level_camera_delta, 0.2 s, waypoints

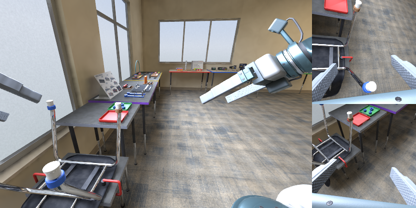R 199 131 396, -50 64 58, 83 17 53, 128. L -365 130 321, 41 71 57, 89 -43 -10, 128. Base. Camera 478, 0 35 94, 100 0 0

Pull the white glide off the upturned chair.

R499500500 L499500500 B486435534
